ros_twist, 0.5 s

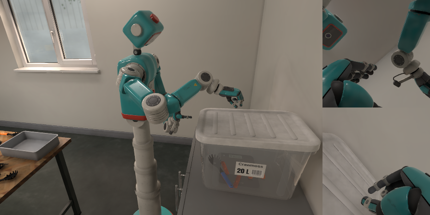R 464 -157 361, 43 1 -90, 90 3 43, 1, tips 10 23 82, 10 39 83, 4 29 49, -6 26 44, -14 26 39. L 262 -91 297, 87 -31 39, 42 2 -91, 63, tips 10 7 81, 13 -69 82, 3 -69 83, -8 -70 80, -18 -68 68. Camera 378 -898 681, -25 88 -41, 97 25 -5

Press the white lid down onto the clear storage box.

right_twist: {linear: {x: 0.077, y: 0.037, z: -0.097}, angular: {x: 0.00, y: 0.00, z: 0.00}}
right_gripper: {position: 0.002}
right_thumb: {thumb_x: 0.000, thumb_y: 0.000, thumb_z: 0.000}
right_index: {index_x: 0.000, index_y: 0.000, index_z: 0.000}
right_middle: {middle_x: 0.000, middle_y: 0.000, middle_z: 0.000}
right_ring: {ring_x: 0.000, ring_y: 0.000, ring_z: 0.000}
right_little: {little_x: 0.000, little_y: 0.000, little_z: 0.000}
left_twist: {linear: {x: 0.001, y: 0.000, z: 0.000}, angular: {x: 0.00, y: 0.00, z: 0.00}}
left_gripper: {position: 0.063}
left_thumb: {thumb_x: 0.000, thumb_y: 0.000, thumb_z: 0.000}
left_index: {index_x: 0.000, index_y: 0.000, index_z: 0.000}
left_middle: {middle_x: 0.000, middle_y: 0.000, middle_z: 0.000}
left_ring: {ring_x: 0.000, ring_y: 0.000, ring_z: 0.000}
left_little: {little_x: 0.000, little_y: 0.000, little_z: 0.000}
